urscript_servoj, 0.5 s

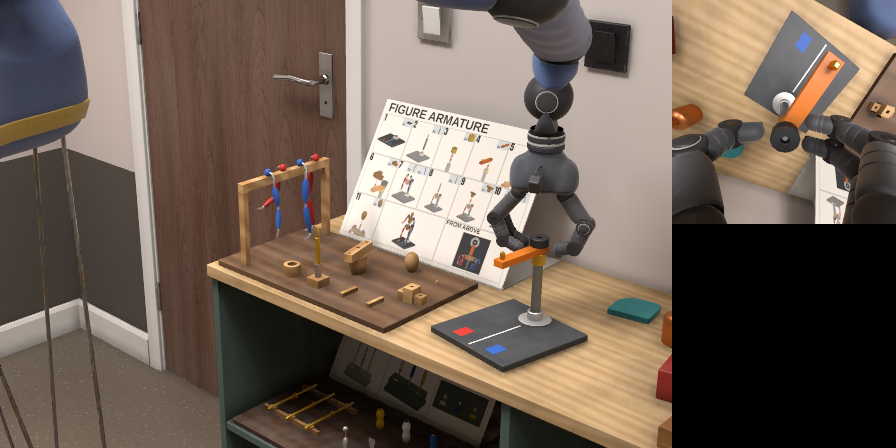R joints 71 57 -92 80 -70 -7 10, 766 -553 142, 0 0 -100, -21 98 0, 45, tips 0 -35 158, 15 34 160, -15 33 160. Torso joints 921. Base. Camera -769 -1289 825, 75 56 -35, 60 -80 -1
servoj([1.2330, 0.9993, -1.6040, 1.3943, -1.2222, -0.1298, 0.1675])
rq_move(179)
set_thumb([0.000, -0.035, 0.158])
set_index([0.015, 0.034, 0.160])
set_middle([-0.015, 0.033, 0.160])
set_torso([0.921])
set_base([0.000, 0.000, 0.0000])

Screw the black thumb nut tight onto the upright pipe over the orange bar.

servoj([1.2376, 1.0094, -1.5782, 1.4095, -1.2517, -0.1325, 0.2854])
set_thumb([0.000, -0.035, 0.159])
set_base([0.000, 0.000, 0.0001])
